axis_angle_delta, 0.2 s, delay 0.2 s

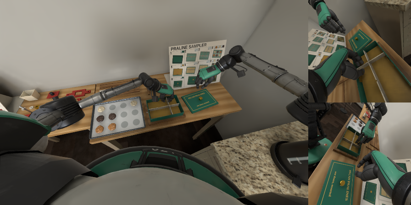R 533 -209 150, 0 -1 -100, -18 98 -1, 4, tips 15 34 125, 16 61 126, 6 44 74, -10 40 66, -21 39 59. L 455 -16 84, 4 -5 -100, -37 93 -6, 15, tips 15 -32 124, 24 -62 125, 6 -62 126, -10 -40 66, -21 -39 59. Base. Head 8 56. Camera 73 9 611, 55 8 -83, 14 -99 0

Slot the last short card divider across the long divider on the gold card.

right position: 0.0 0.1 0.0; gripper: 0.4; thumb: 0.0 0.0 0.0; index: 0.0 0.0 0.0; middle: -0.1 0.0 -0.1; ring: 0.0 0.0 0.0; little: 0.0 0.0 0.0
left position: 1.4 8.4 0.3; rotation: 0.02 0.05 1.00 17.1; gripper: 1.4; thumb: 0.0 0.0 0.0; index: 0.0 0.0 0.0; middle: 0.0 0.0 0.0; ring: 0.0 0.0 0.0; little: 0.0 0.0 0.0
base: 0.0 0.0 0.0
